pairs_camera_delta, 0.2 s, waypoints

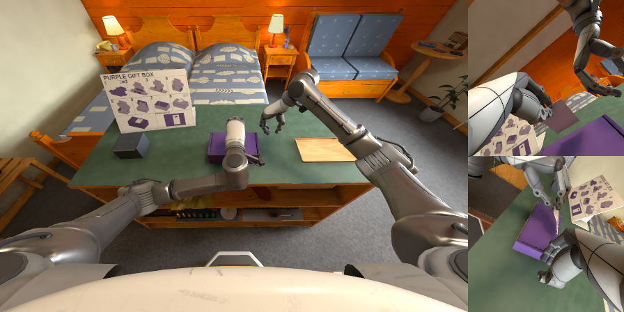R 172 -113 704, 18 63 76, -96 -3 26, 22, tips 15 31 134, 25 69 135, 6 70 135, -11 70 131. L 14 -114 650, -3 -22 98, 2 98 22, 0, tips 18 -45 134, 25 -58 135, 7 -58 135, -11 -56 131. Base. Head 0 52. Camera 632, 0 -61 -79

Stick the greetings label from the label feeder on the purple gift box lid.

R: position x=-24 y=-9 z=+8 rotation rx=-0.3 ry=-0.8 rz=-5.4 grip=+1 thumb thumb_x=+0 thumb_y=+0 thumb_z=+0 index index_x=+0 index_y=+1 index_z=+1 ring ring_x=+0 ring_y=+0 ring_z=+0 | L: position x=+6 y=+7 z=+10 rotation rx=+6.4 ry=+0.4 rz=+0.4 thumb thumb_x=-1 thumb_y=-4 thumb_z=-1 index index_x=-1 index_y=+2 index_z=-1 middle middle_x=+0 middle_y=+1 middle_z=-1 ring ring_x=+0 ring_y=+0 ring_z=+0 | base forward=+0 left=+0 turn_left=+0.0
